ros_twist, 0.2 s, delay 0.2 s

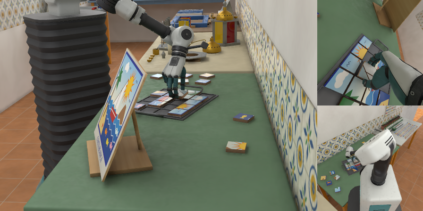R 126 -717 851, 13 6 -99, -88 -44 -14, 51, tips 15 14 124, 24 80 126, 6 80 125, -10 42 56, -22 42 51. Base. Camera -856 -2083 1341, 52 80 -31, 83 -55 -4

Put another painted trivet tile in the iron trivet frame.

twist: {linear: {x: 0.000, y: -0.002, z: 0.001}, angular: {x: 0.00, y: 0.00, z: 0.00}}
gripper: {position: 0.036}
thumb: {thumb_x: 0.000, thumb_y: 0.000, thumb_z: 0.000}
index: {index_x: 0.000, index_y: 0.000, index_z: 0.000}
middle: {middle_x: 0.000, middle_y: 0.000, middle_z: 0.000}
ring: {ring_x: 0.000, ring_y: 0.000, ring_z: 0.000}
little: {little_x: 0.000, little_y: 0.000, little_z: 0.000}
cmd_vel: {linear: {x: 0.000, y: 0.000}, angular: {z: 0.00}}
